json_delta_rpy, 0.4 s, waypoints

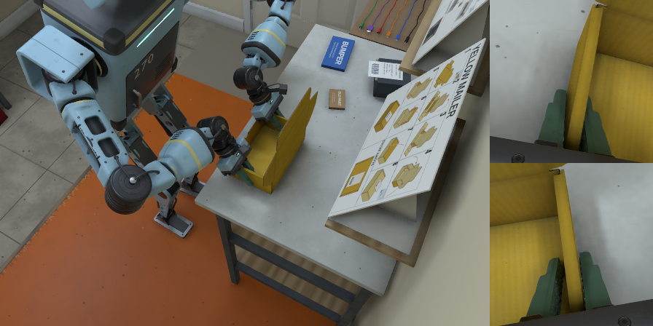R 486 -116 849, 59 -4 -80, 3 -100 7, 20. L 482 105 852, 59 0 -81, 0 -100 1, 13. Base. Camera 824 -667 1951, -29 45 -84, 87 49 -4

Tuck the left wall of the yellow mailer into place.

{"right": {"position": {"x": 1.1, "y": -2.1, "z": -9.1}, "rotation": {"roll": -0.2, "pitch": -1.0, "yaw": 0.0}}, "left": {"position": {"x": 0.7, "y": 4.8, "z": -21.2}, "rotation": {"roll": 8.1, "pitch": -0.2, "yaw": 1.1}, "grip": 0.22}, "base": {"forward": 0.0, "left": -0.2, "turn_left": 0.0}}
